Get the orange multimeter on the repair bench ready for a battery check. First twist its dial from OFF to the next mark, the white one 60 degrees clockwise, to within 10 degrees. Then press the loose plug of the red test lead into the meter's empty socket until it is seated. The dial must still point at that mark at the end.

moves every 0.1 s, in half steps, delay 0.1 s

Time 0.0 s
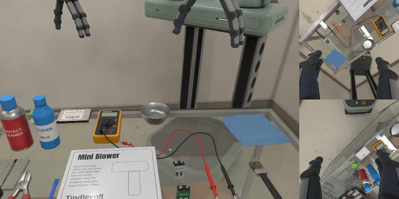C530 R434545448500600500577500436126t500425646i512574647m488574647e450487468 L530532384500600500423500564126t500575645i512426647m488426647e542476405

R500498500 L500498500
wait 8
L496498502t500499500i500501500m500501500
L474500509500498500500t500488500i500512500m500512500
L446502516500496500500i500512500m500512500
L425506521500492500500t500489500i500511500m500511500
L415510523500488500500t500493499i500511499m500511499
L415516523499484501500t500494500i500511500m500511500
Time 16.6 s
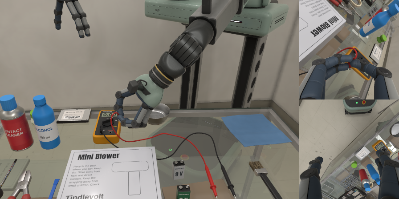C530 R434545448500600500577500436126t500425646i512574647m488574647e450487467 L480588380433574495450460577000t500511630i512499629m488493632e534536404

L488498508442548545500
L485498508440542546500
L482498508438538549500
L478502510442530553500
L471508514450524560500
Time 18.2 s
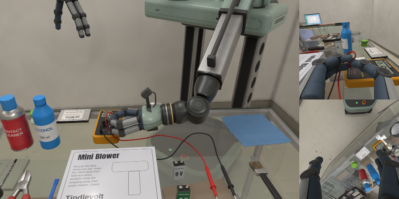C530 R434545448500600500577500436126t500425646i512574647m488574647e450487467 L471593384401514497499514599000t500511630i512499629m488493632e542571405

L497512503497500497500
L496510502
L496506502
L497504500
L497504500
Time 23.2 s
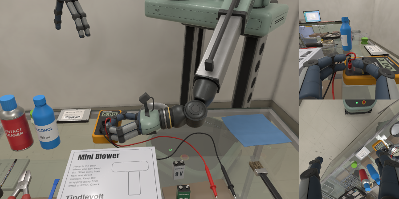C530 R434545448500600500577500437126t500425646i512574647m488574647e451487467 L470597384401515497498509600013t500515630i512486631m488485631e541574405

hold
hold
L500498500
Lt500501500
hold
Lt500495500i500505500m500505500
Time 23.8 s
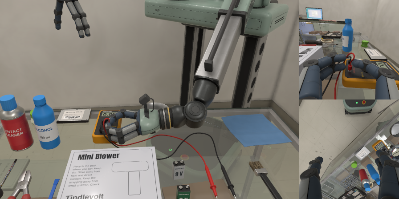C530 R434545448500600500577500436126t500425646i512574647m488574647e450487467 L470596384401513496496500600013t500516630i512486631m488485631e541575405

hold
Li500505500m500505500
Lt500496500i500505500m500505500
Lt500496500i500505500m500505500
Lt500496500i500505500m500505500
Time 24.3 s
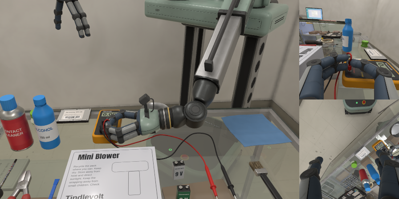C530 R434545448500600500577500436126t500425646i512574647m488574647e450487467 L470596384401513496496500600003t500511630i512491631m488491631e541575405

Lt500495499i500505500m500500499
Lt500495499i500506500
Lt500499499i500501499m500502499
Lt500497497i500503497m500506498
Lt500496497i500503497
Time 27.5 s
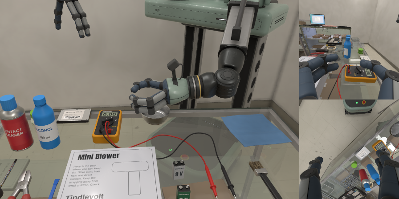C530 R434545448500600500577500436126t500425646i512574647m488574647e450487467 L487572385401514496496500600046t500532629i512469631m488469631e556553408

hold
hold
hold
hold
hold
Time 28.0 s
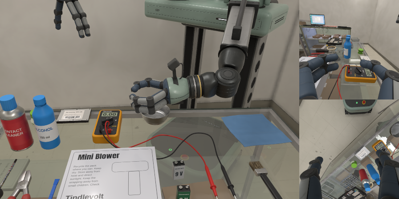C530 R434545448500600500577500437126t500425646i512574647m488574647e451487467 L488572384401514496496500600046t500532629i512469631m488469631e556553408

hold
hold
hold
hold
hold
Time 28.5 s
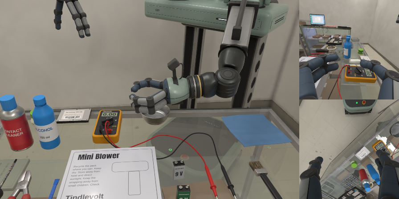C530 R434545448500600500577500437126t500425646i512574647m488574647e451487467 L488572384401513496496500600046t500532629i512469631m488469631e556553408

done
